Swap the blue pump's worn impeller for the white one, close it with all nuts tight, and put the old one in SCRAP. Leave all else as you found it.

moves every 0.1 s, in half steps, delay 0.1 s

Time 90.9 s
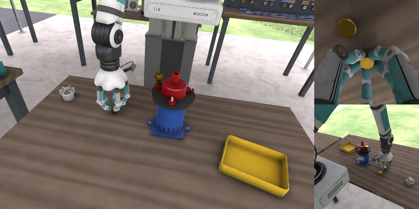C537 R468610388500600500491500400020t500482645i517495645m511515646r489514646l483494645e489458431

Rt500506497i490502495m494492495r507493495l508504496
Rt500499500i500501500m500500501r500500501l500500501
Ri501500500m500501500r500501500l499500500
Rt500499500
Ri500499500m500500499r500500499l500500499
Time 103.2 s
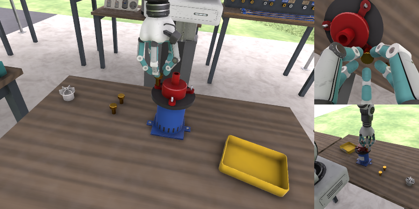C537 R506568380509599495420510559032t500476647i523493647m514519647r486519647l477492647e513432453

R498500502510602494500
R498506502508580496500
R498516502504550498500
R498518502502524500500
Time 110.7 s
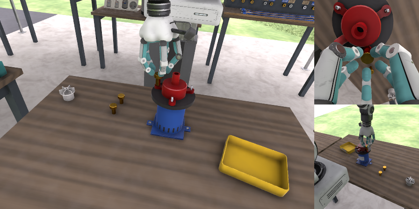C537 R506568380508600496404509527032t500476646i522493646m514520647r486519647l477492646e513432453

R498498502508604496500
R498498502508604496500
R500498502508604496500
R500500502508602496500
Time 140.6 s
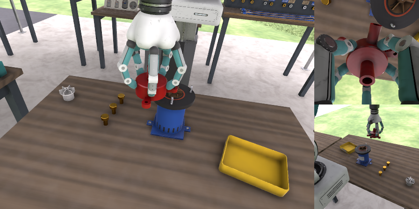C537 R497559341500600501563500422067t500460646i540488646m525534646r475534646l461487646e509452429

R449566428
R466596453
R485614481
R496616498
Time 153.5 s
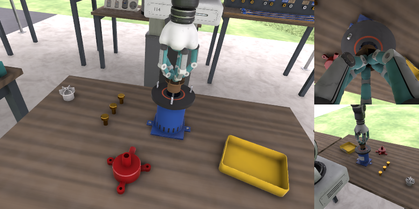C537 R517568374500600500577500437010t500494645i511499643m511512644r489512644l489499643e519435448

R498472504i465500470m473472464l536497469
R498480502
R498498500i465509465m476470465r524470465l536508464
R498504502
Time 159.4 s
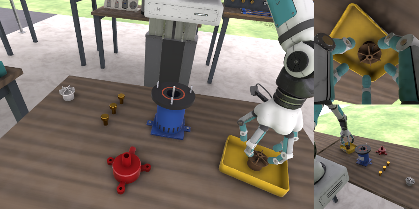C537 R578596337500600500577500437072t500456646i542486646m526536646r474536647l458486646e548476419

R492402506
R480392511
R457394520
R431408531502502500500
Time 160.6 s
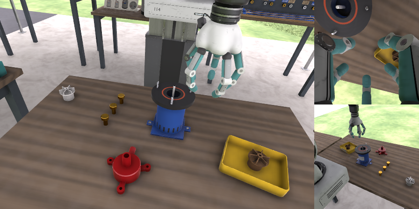C537 R531563358501600500575499434072t500456646i542486646m526535646r474536647l458486646e523439442

R388498550500504500500
R388498550
R386498550
R386498552502502502500
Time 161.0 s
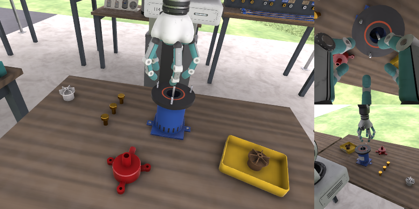C537 R509563368501600499574499433072t500456646i542486646m526535646r474536647l458486646e516435447

R386498552
R386498550500502502500
R388498548
R388498550500502502500
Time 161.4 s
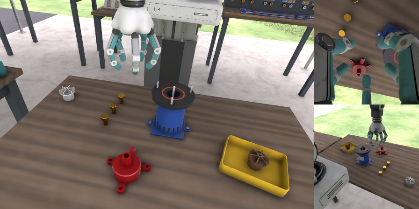C537 R481563380500600500573499432072t500456646i542486646m526535646r474536647l458486646e504433454

R388498550
R388498550500504500500
R388500550
R388500550
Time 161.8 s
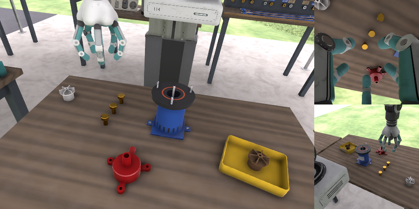C537 R460562389501600500572499431072t500456646i542486646m526535646r474536647l458486646e498433456

R388506550500502502500
R392520548
R404546544502502502500
R419572537502502502500
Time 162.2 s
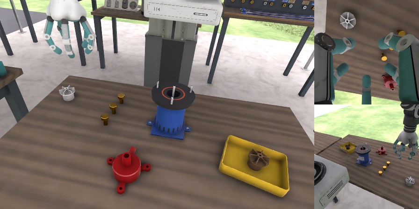C537 R433566401501600500571499430072t500456646i542486646m526535646r474536647l458486646e483438458

R447592524500502502500
R471600515
R490592506500502502500
R500578504
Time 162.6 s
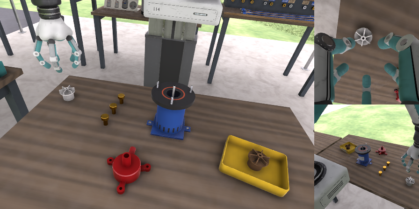C537 R422586406501600500570500429072t500456646i542486646m526535646r474536647l458486646e472450452

R502560502
R502544502
R502522500
hold
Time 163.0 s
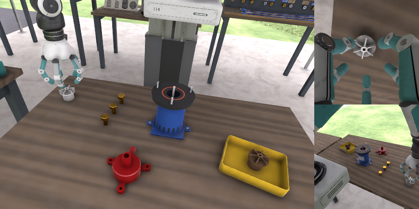C537 R422598406500600501570500428072t500456646i542486646m526535646r474536647l458486646e468455449

R502498502
hold
hold
hold
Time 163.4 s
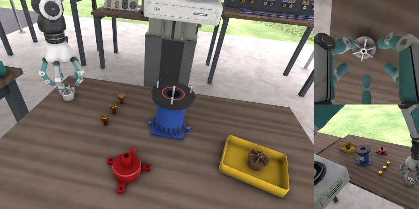C537 R422599406500600500570500428072t500456646i542486646m526535646r474536647l458486646e468456448

R502496500
R504496500
hold
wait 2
R498512504
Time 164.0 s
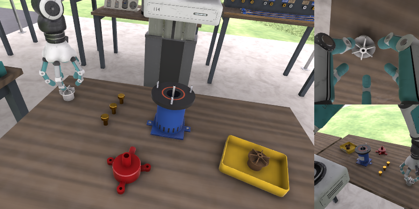C537 R422599406500600500570500428072t500456646i542486646m526535646r474536647l458486646e468456448

R494524506
R492534506498502500500
R494540506
R496540504
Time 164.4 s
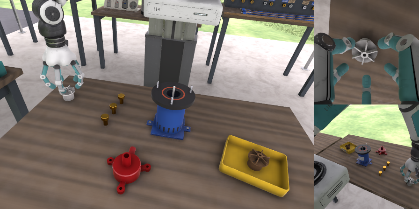C537 R421605407500600500569500428072t500456646i542486646m526535646r474536647l458486646e465460447

R500538502
R502532502
R502522502
R502510502
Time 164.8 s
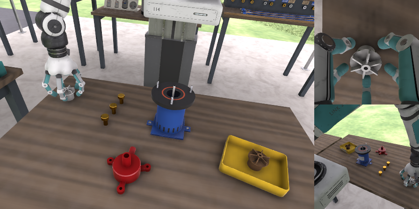C537 R421612407500600500569500428072t500456646i542486646m526535646r474536647l458486646e463465445

hold
hold
Rt500501500i499500500m499499500r501499500l501500500
Rt500505500i496501500m497496500r503496500l504501500
hold
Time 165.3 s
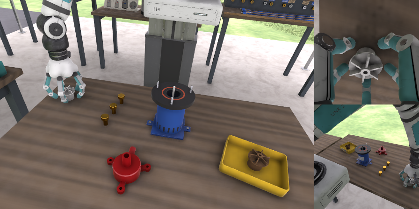C537 R421614407500600500569500428069t500457646i541487646m525534646r475534646l459487646e462466444

Rt500504500i496501500m497496500r503496500l504501500
Rt500504500i496501500m497496500r503496500l504502500
Rt500504500i496502500m497496500r503496500l504502500
Rt500504500i496502500m497496500r503496500l504501500
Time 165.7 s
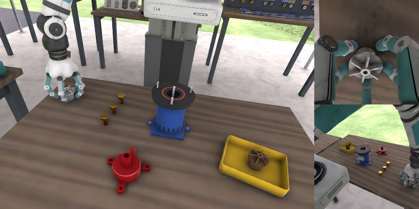C537 R421614407500600500569500428057t500463646i536488646m521529646r478530646l464488646e462466444

Rt500504500i496502500m497496500r503496500l504501500
Rt500504500i496501500m497496500r503496500l504501500
Rt500504500i496501500m497496500r503496500l504501500
Rt500504500i496501500m497496500r503496500l504501500
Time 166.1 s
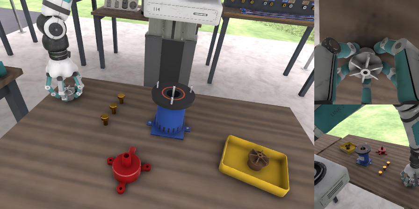C537 R421614407500600500569500428046t500468646i532490646m518525646r482525647l468490646e462466444

Rt500504500i496501500m497496500r503496500l504501500
Rt500504500i496501500m497496500r503496500l504502500
Rt500504500i496501500m497496500r503496500l504502500
Rt500499500i496501500m497496500r500499500l504502500
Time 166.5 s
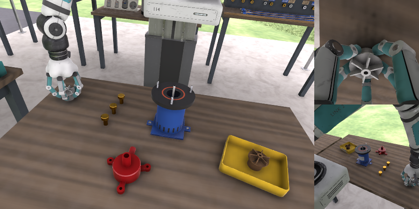C537 R421614407500600500569500428038t500472647i527491646m515521647r484521647l473491646e462466444

Ri496501500m500500499l504501500
R500500502i496502500r499501500l499500500
Rt500502499i499501499m498498499r502498499l502501499
Rt500512496i486505493m490486493r510487493l515505493
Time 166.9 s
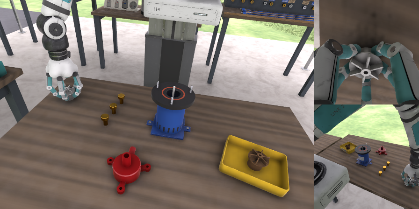C537 R421614407500600500569500428039t500470646i525492647m515521646r484522647l473492647e462466444

Rt500520491i475508485m483477485r517477484l527508485
R502496500t500520489i472509482m482475481r518476481l529509482
R502490500t500516492i476508486m484478485r516479485l525508486
R502480502l525508486
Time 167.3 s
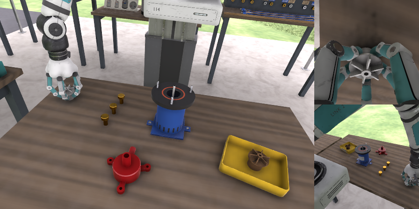C537 R421613407500600500569500428032t500475645i523492645m513519646r486519646l475492646e463466445

R500464502m485478484
R500448502r515479485
R502430502t500518491i474510483m483475481r517476482l528508483
R502414502t500520489i471511480m481473478r519474479l531509480
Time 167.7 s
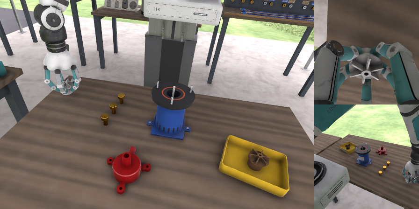C537 R421603407500600499569500428032t500475645i523492645m513519646r486519646l475493646e466458448

R502396500t500522487i468511477m479470475r521472476l534510477
R504384500i468511478
R516378495
R534382491m480470475
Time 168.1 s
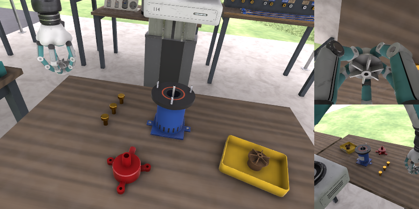C537 R421582406500600499569500428032t500475645i523492645m513519646r486519646l475493646e472448453

R561400482
R589424473
R607452466
R617476462
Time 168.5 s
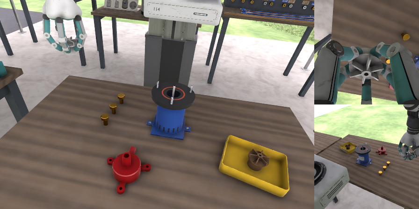C537 R439562400499600500569500428032t500475645i523493645m513519646r486519646l475493646e490434460

R621492461
R621498461i469512478
R619498462
R619498464
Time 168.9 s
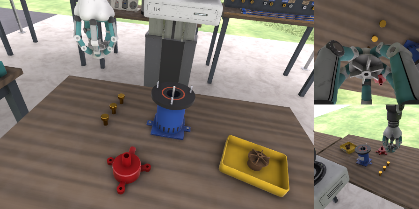C537 R466561391499600500569500428032t500475645i523493645m513519646r486519646l475493646e501431459

R619500464
R621500461
R621498459
R619498462
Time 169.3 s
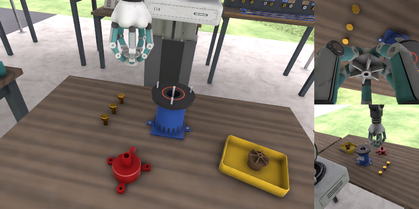C537 R492561383499600500569500428032t500475645i523493645m513519646r486519646l475493646e510430456

R613498464
R603502466t500521488i470512479m480469474
R581516473
R559532482
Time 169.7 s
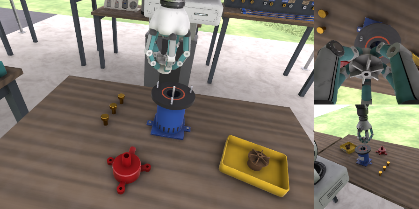C537 R513562376499600500569500428032t500475645i523493645m513519646r486519646l475493646e517432453

R530540491
R510536498
R500520502
R498504502
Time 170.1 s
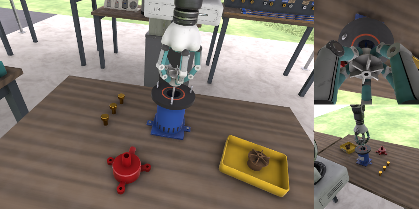C537 R519570373500600500569500428032t500475645i523493645m513519646r486519646l475493646e520436446

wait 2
R498498502
hold
R496498502
hold
R496498502
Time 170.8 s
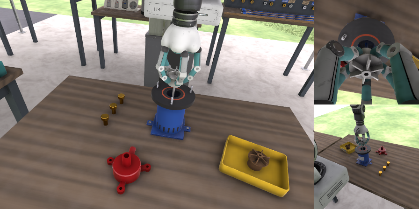C537 R519570373500600500569500428032t500475645i523493645m513519646r486519646l475493646e519436446

hold
hold
R500502502i470513480m480469473r522472476
R500506502
R500510502
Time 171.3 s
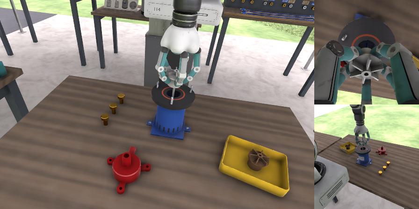C537 R519571373500600500569500428032t500475645i523493645m513519646r486519646l475493646e519436445

R500510502
R498510502
R498510502
R498514504
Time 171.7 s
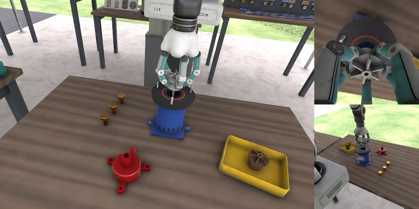C537 R519574373500600499569500428032t500475645i523493645m513519646r486519646l475493645e520437444

R498518504
R498522504
R498524504
R498524504t500521489l534508478
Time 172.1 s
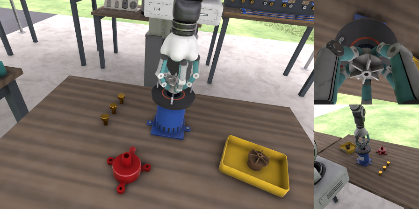C537 R519577373500600499569500428032t500475645i523493645m513519646r486519646l475493645e520439442

R498522504
R498522502
R498520502
hold
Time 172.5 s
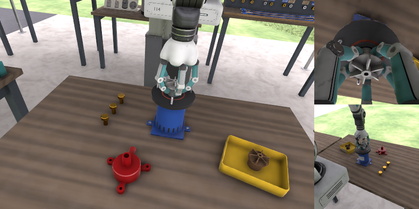C537 R519579373500600499569500428031t500474645i523493645m513518646r486519646l476492645e519440441

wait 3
R498506504t500517492i476510486m484475481r517479484l526507485
Rt500506498i491504496m494491495r506492496l510503496
Rt500499500i500500501m500500501r500500501l500500501
R498506502502500500500i501500500m500501500r500501500l499500500
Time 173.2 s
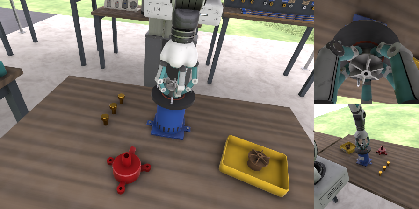C537 R519580373500600499569499428033t500474646i524493646m514519646r486519646l475492646e519440440

Rt500499500
Ri500500499m500500499r500500499l500500499
Rt500498499i502500499m502502499r498502499l498499499
Rt500493500i507498500m506507500r494508500l493497500
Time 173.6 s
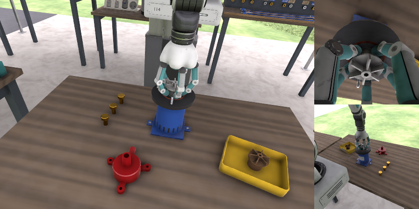C537 R519581373500600500569500428036t500471646i526492646m514520646r486520646l473492646e519441439

R498500504t500487500i512495500m509512500r491512500l489496500
Rt500487501i513495501m509513501r490513501l488496501
Rt500492501i512495501m508512501r491512501
Rt500498501i509496501m506509501r493509501l495498501
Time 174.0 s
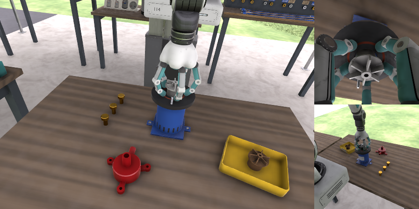C537 R519581373500600500569500428063t500458646i537488646m523531646r477532646l463488646e519441440

R498498502i507497500m505507500r495507500
R498486502l498499500
R498472502i501500500m501500500r499500500l498499500
R498460504i497501500m498496500r503496500l499500500
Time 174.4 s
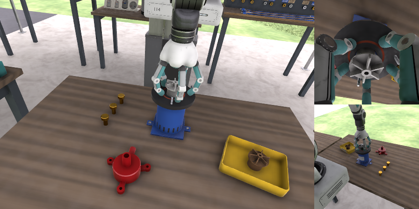C537 R519578373500600500569500428076t500458647i545485646m528539646r471539646l459487646e519439441

R498456504i496502500m497496500
R498458502l501500500
R496466502i498501500
R496478502m499499500r501499500
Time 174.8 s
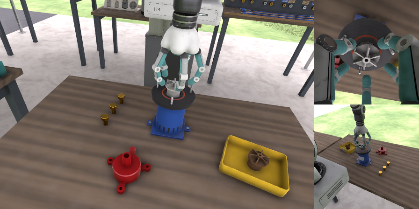C537 R519570373500600500569500428070t500458647i541487646m526535646r474535646l459487647e519436445

hold
hold
hold
Rt500504499i497501500m498498500r501498500l503501500
Rt500508499i494502500m496495500r503495500l506502500
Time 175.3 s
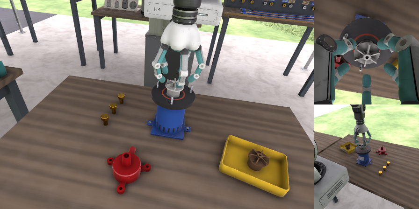C537 R518569373500600500569500428068t500459647i540487646m525534646r475534646l460487646e519435447

Rt500511500i491503500m495493500r505493500l509503500
Rt500511500i489503500m494491500r507491500l511504500
Rt500511500i489503500m493491500r507491500l511504500
Rt500511500i489504500m493491500r507491500l511504500
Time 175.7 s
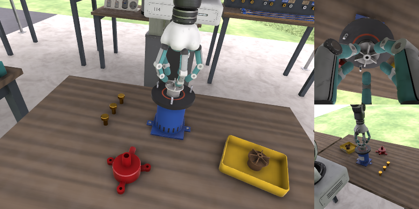C537 R518569373500600500569500428048t500470647i531490647m519527646r481527646l469490647e519435447

Rt500511500i489504500m493490500r507491500l511504500
Rt500510500i488504500m493490500r507490500l512504500
Rt500505500i495502500m496494500r506491500l506502500
Rt500504500i495502500m497496500r503496500l506502500
